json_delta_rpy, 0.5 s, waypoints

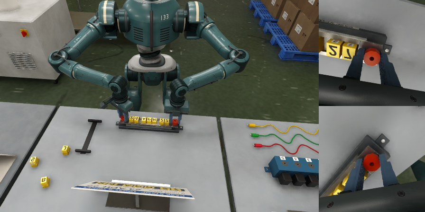R 413 -139 56, 0 0 -100, -66 -75 0, 28. L 438 113 55, 1 0 -100, 10 99 0, 28. Base. Camera 1100 9 822, -71 3 -71, 2 100 2

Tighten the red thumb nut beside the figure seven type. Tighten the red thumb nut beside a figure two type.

{"right": {"position": {"x": 0.4, "y": 0.9, "z": 0.0}, "rotation": {"roll": -0.1, "pitch": 0.0, "yaw": -24.8}, "grip": 0.21}, "left": {"position": {"x": 0.0, "y": 0.1, "z": 0.0}, "rotation": {"roll": 0.0, "pitch": -0.1, "yaw": -24.6}, "grip": 0.21}, "base": {"forward": -0.2, "left": -0.1, "turn_left": 0.0}}
